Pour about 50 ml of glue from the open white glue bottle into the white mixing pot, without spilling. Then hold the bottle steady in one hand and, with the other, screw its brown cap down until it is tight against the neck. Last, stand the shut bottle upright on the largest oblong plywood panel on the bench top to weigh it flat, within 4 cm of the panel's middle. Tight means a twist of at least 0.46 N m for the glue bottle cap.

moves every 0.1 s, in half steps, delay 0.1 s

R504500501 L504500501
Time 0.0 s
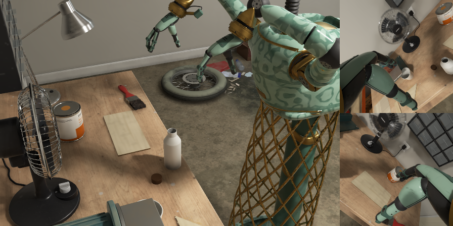C533 R493634556500600500406500467081t513490603i518589604m503590605e540596615 L529621479500600500594500533081t513510603i518411604m503411605e596598461

L502508502504498503500
L499520504509496506500
R502500502 L497542504518492514500
L493568503530486522500
L491584504538484527500
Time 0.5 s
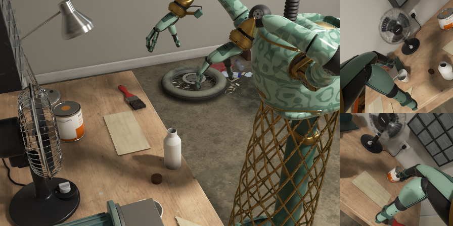C533 R493634557500600500406500467081t513490603i518589604m503590605e540596615 L528628480492599510593503538081t513510603i518411604m503411605e598602458

L491588506540484528500
L492588509540484528500
L492588509540482528500
L490588510540482528500
L490588510540482528500
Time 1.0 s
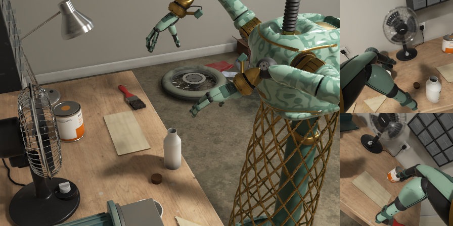C533 R493634556500600500406500467081t513490603i518589604m503590605e540596615 L523652482463583541583510555081t513510603i518411604m503410605e606620448

L490586510538484526500
L492580511536484525500
L492578511534484525500
L490578510534486525500
L490580512534486525500
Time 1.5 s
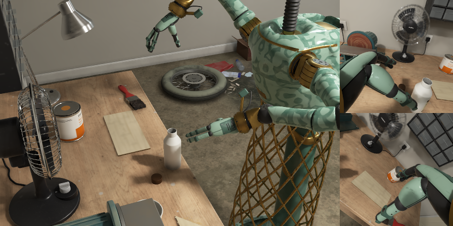C533 R493634556500600500406500467081t513490603i518589604m503590605e540596615 L520674485439554557571507570081t513510603i518411604m503410605e607634446

L483586517534486525500
L475588526532486522500
L469574535522492514500e435574532
L466556538509496506500
L472536527
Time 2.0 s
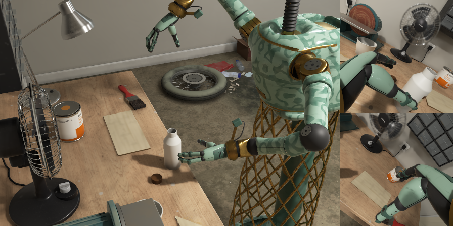C533 R493634556500600500406500467081t513490603i518589604m503590605e540596615 L512694491425526561563501577081t513510603i518411604m503410605e592653451

L483518517
L494508509
hold
hold
hold
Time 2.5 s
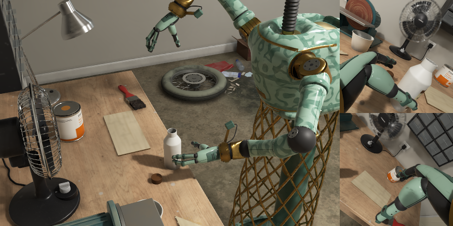C533 R493634557500600500406500467081t513490603i518589604m503590605e540596615 L508698495425526561563500578081t513510603i518411604m503410605e585658455

hold
hold
L493502507
L485506515
L475510524
L466512530
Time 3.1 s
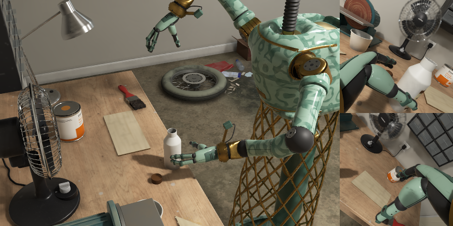C533 R493634556500600500406500467081t513490603i518589604m503590605e540596615 L507699496425526561563500578081t513510603i518411604m503410605e583658456

L463514534
L465514534t500496501i500504501m500504500
R504500501 L468512529m500505500
L475510526t500496501i500506501m500505500
L484508517t500494500i500505500m500505500
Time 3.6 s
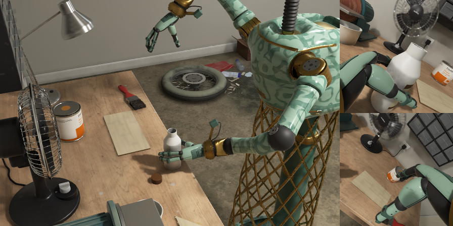C533 R493635557500600500406500467081t513490603i518589604m503590605e540596615 L496703504425526561563500578081t513507604i518414605m503414605e574663464

L490504508t500494500i500505500m500505500
L497500504i500504500m500505500
Lt500495500i500504500m500505500
Lt500495500i500504500m500505500
Lt500494500i500504500m500505500
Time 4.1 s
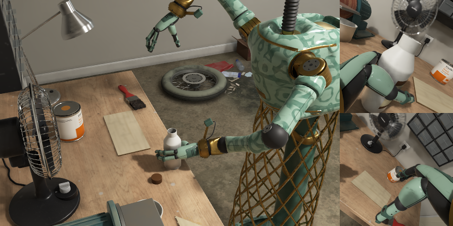C533 R493634557500600500406500467081t513490603i518589604m503590605e540596615 L493704507425526561563500578066t513500604i518422606m504421605e572664467

L502500500t500495500i500504500m500505500
Lt500495500i500504500m500505500
Lt499500500i500504500m500505500
Lt500501500i500505500m500505500
Li500499500m500505500
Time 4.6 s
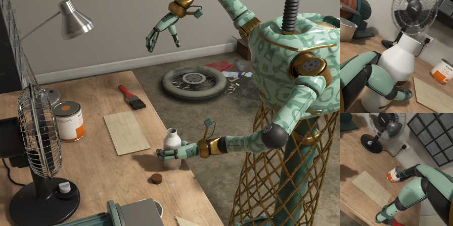C533 R493634557500600500406500467081t513490603i518589604m503590605e540596615 L493704507425526561563500578052t513493604i518428605m504429605e571664467

Lm500505500
Lm500505500
Lm500505500
Lm500505500
Lm500505500
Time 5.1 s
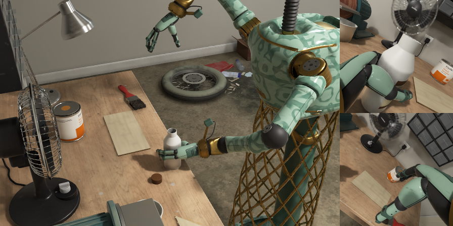C533 R493634557500600500406500467081t513490603i518589604m503590605e540596615 L493704507425526561563500578050t513495604i518427605m504437605e571664467

Lm500505500
Lm500505500
Lm500505500
Lm500505500
L504498499m500505500
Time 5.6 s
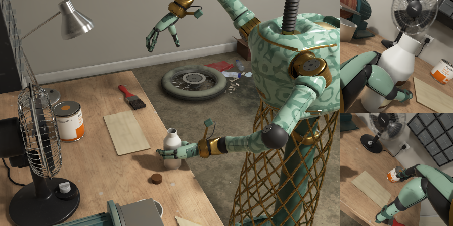C533 R493634557500600500406500467081t513490603i518589604m503590605e540596615 L493704507425526561563500578046t513495604i518427605m504444605e571664467

Lt500490500i500505500m500502499
Lt501473496i500516498m500506496
Lt503461490i499525496m500511494
Lt503464488i499522495m500515492
L504500501t503469490i500516496m500516492
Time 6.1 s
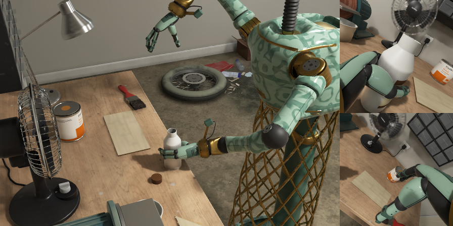C533 R493634557500600500406500467081t513490603i518589604m503590605e540596615 L493704507425526561563500578029t513483603i517438604m504446605e572664467

L504492501i500513498
L504480499i500511499m502515493
L500462490504496501500m503513494
L492442476508490500500
L482444458515480497500
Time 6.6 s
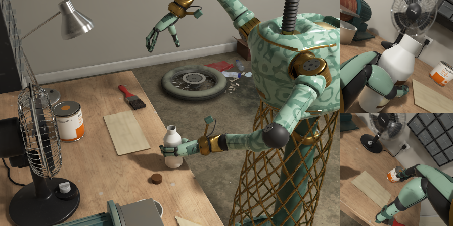C533 R493635557500600500406500467081t513490603i518589604m503590605e540596615 L493700506424525560562500579026t513483603i517440604m504448604e572661465

L473466436523470496500
L467484425527464497500e500502502
L464490420527460497500
L462492420529460497500
L462492422529462497500
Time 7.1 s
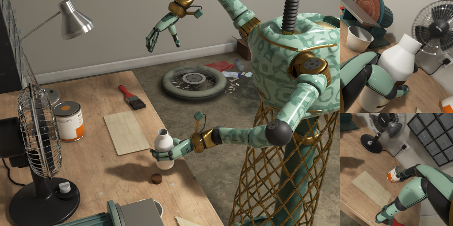C533 R493634556500600500406500467081t513490603i518589604m503590605e540596615 L485691488410517541538480590026t513483603i518440604m505448604e572658463

L464492420527460495500
L466492422527460495500
L466490422529462495500
L466490424531462496500
L471494439535468498500
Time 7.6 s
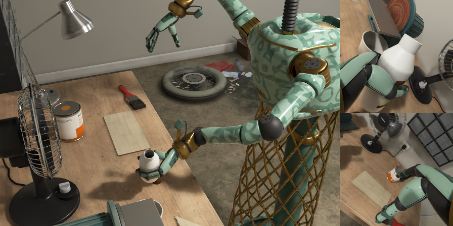C533 R493634556500600500406500467081t513490603i518589604m503590605e540596615 L474689466402513511504454589026t513483603i518440604m505448604e566655467

L480500464540478504500
L490504486545488509500
L500506500547496511500
L505508505545500511500t504463486i499521494m499517494
L507506505541500512500
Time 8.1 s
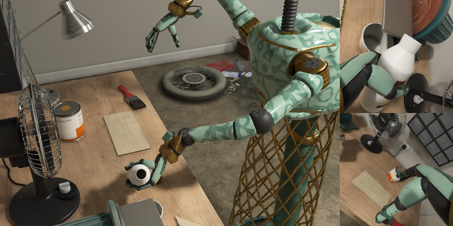C533 R493635557500600500406500467081t513490603i518589604m503590605e540596615 L467690456400508498493424564026t513483603i518440604m505448604e562654471

L507506505531500510500
L505504505519500506500
L506500503512500502500t505461485m504516493
hold
hold
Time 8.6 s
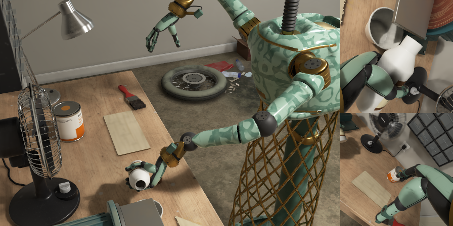C533 R493634556500600500406500467081t513490603i518589604m503590605e540596615 L467691457400501499499410543024t512484603i516444602m500450604e563655470

hold
hold
hold
L509500504
L511500506
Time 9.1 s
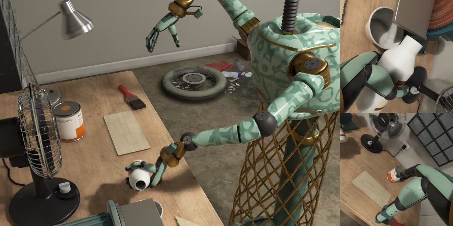C533 R493634556500600500406500467081t513490603i518589604m503590605e540596615 L467691457400501499499409542024t513484603i516444602m500451604e564655470

hold
hold
hold
hold
hold
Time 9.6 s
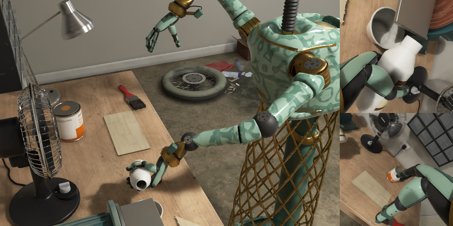C533 R493634556500600500406500467081t513490603i518589604m503590605e540596615 L468691457400501499499409542024t513484603i516444602m500451604e564655469

hold
hold
L509502504504494501500
L511508504510488502500
L509514504522490504500
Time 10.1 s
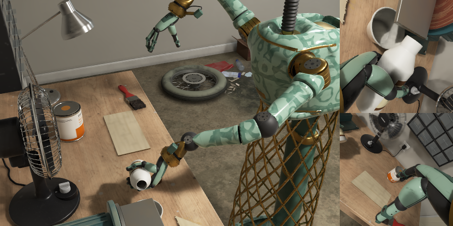C533 R493634556500600500406500467081t513490603i518589604m503590605e540596615 L468691457400500497499409542024t513484603i516444602m500451604e564655469

L507516503531494506500
L508510501535496509500
L508504501535498509500
L508496500535500507500
L508490500535502507500e501498496
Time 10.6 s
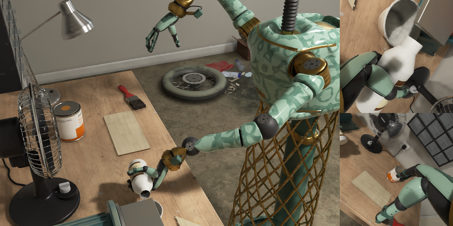C533 R493634556500600500406500467081t513490603i518589604m503590605e540596615 L468695457400496491503401515024t513484603i516444602m500451604e565657470

L510490502526500505500e500500498
L510492502516500503500
hold
L507496505502500500500
hold
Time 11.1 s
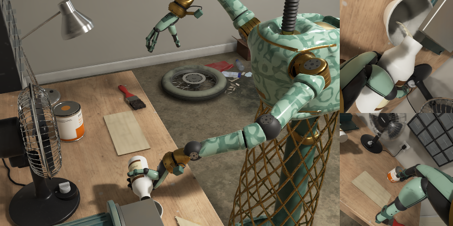C533 R493634556500600500406500467081t513490603i518589604m503590605e540596615 L469693456401493490507400495024t513484603i516444602m500451604e566656468

hold
hold
hold
L509496506
L511494508
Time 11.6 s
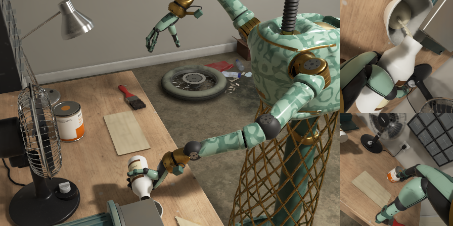C533 R493634556500600500406500467081t513490603i518589604m503590605e540596615 L468693456401493490507400495024t513484603i516444602m500451604e566656468

hold
hold
hold
hold
hold
